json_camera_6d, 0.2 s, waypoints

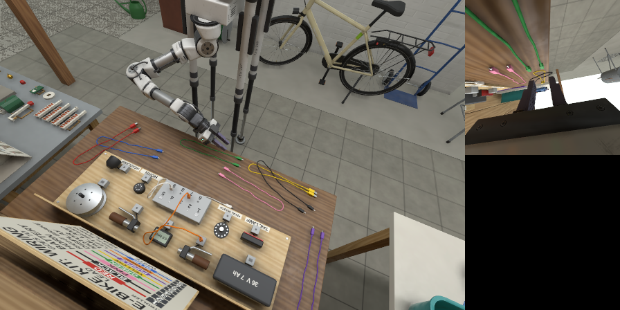R -34 -45 981, 71 60 37, 34 -76 56, 27. Base. Camera 1658, 9 -56 -83
{"arm": {"position": [-0.034, -0.045, 0.981], "rotation": [-0.616, 0.266, 0.742, 0.345, -0.756, 0.557], "gripper": 0.027}, "base": [0.000, 0.000, 0.000]}

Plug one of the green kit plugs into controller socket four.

{"arm": {"position": [0.014, -0.015, 0.990], "rotation": [-0.616, 0.265, 0.742, 0.345, -0.756, 0.556], "gripper": 0.027}, "base": [0.001, 0.000, 0.000]}
